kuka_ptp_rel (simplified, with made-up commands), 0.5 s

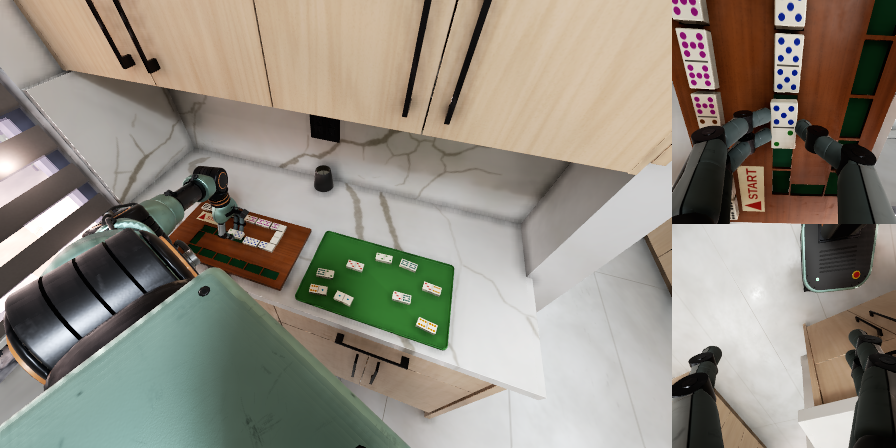R joints -34 7 140 0 -106 -83, 228 -271 119, 0 -10 -99, 5 99 -10, 126, tips 0 -75 146, 12 74 147, -12 74 147. L joints 0 58 53 63 -71 -12, 332 691 52, 0 0 -100, -94 -35 0, 23, tips 0 20 146, 12 -20 147, -12 -19 147. Torso joints 945. Base. Head 40 50. Camera 110 52 783, 49 42 -76, 64 -77 0

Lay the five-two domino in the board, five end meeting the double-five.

L: PTP_REL {A1 3.01, A2 -2.52, A3 -4.37, A4 -2.54, A5 0.82, A6 -4.40}
L: GRIP(7.4)
